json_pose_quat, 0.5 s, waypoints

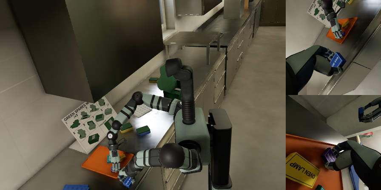R 512 -11 918, 20 8 -98, -35 94 1, 35, tips 13 16 104, 17 63 105, 3 63 105, -11 61 103. L 387 186 1029, 0 1 -100, -82 58 0, 35, tips 12 -15 104, 17 -63 105, 4 -63 105, -11 -62 102. Base. Camera 123 990 1975, 13 -87 -48, -99 -7 -14
{"right": {"position": [0.512, -0.011, 0.918], "rotation": [0.104, -0.176, 0.979, 0.021], "gripper": 0.035, "thumb": [0.013, 0.016, 0.104], "index": [0.017, 0.063, 0.105], "middle": [0.003, 0.063, 0.105], "ring": [-0.011, 0.061, 0.103]}, "left": {"position": [0.387, 0.186, 1.029], "rotation": [0.001, -0.461, 0.887, 0.003], "gripper": 0.035, "thumb": [0.012, -0.015, 0.104], "index": [0.017, -0.063, 0.105], "middle": [0.004, -0.063, 0.105], "ring": [-0.011, -0.062, 0.102]}, "base": [0.000, 0.000, 0.000]}

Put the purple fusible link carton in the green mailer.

{"right": {"position": [0.512, -0.011, 0.933], "rotation": [0.103, -0.171, 0.980, 0.017], "gripper": 0.018, "thumb": [0.013, 0.033, 0.101], "index": [0.017, 0.052, 0.103], "middle": [0.004, 0.056, 0.104], "ring": [-0.011, 0.057, 0.101]}, "left": {"position": [0.388, 0.186, 1.030], "rotation": [0.004, -0.459, 0.888, 0.006], "gripper": 0.020, "thumb": [0.012, -0.032, 0.101], "index": [0.017, -0.056, 0.104], "middle": [0.004, -0.056, 0.103], "ring": [-0.010, -0.060, 0.102]}}
